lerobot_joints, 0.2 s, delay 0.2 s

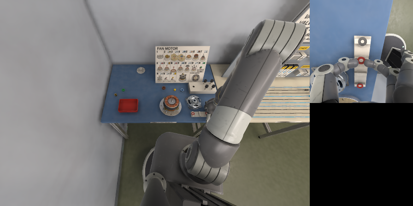R joints 11 43 -10 126 27 16 115, 444 -145 16, 0 0 -100, -98 -21 0, 13, tips 0 -20 157, 30 114 165, 0 17 159, -30 113 166. Torso joints 873. Base. Camera 3 170 873, 46 10 -88, 21 -98 0
{"j1.pos": 11.0, "j2.pos": 42.8, "j3.pos": -10.5, "j4.pos": 125.5, "j5.pos": 26.7, "j6.pos": 16.3, "j7.pos": 114.9, "grip.pos": 9, "thumb_x.pos": 0.0, "thumb_y.pos": -19.7, "thumb_z.pos": 157.3, "index_x.pos": 30.3, "index_y.pos": 114.3, "index_z.pos": 165.2, "middle_x.pos": 0.0, "middle_y.pos": 17.0, "middle_z.pos": 159.5, "ring_x.pos": -30.3, "ring_y.pos": 113.3, "ring_z.pos": 165.9, "t1.pos": 872.9, "forward.pos": 0.0, "left.pos": 0.0, "turn_left.pos": 0.0}

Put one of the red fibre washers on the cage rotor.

{"j1.pos": 10.7, "j2.pos": 42.5, "j3.pos": -10.7, "j4.pos": 125.6, "j5.pos": 26.5, "j6.pos": 16.7, "j7.pos": 114.9, "grip.pos": 0, "thumb_x.pos": 0.0, "thumb_y.pos": -15.8, "thumb_z.pos": 155.3, "index_x.pos": 30.3, "index_y.pos": 101.0, "index_z.pos": 173.8, "middle_x.pos": 0.0, "middle_y.pos": 10.0, "middle_z.pos": 156.4, "ring_x.pos": -30.3, "ring_y.pos": 100.3, "ring_z.pos": 174.2, "t1.pos": 873.0, "forward.pos": 0.0, "left.pos": 0.0, "turn_left.pos": 0.0}
